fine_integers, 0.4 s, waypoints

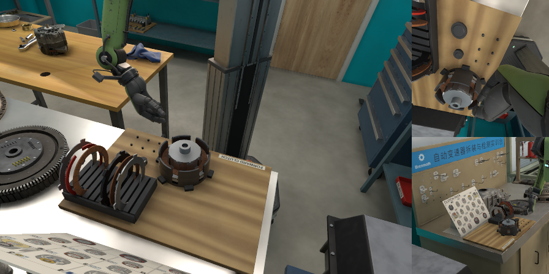R 46 -465 146, 94 31 -12, -16 12 -98, 5, tips 15 32 125, 16 60 125, 7 43 72, -10 40 66. Base. Camera 594 -754 617, -57 49 -66, 60 80 7
4618,-46542,14630,-13301,11514,-8077,463,1530,3234,12480,1564,6043,12495,664,4350,7156,-998,3989,6605,0,0,0

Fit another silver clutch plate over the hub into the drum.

4647,-46547,14628,-13298,11526,-8124,3849,1472,650,12640,1709,8873,12763,507,5836,10634,-996,3992,6584,-8,0,-1
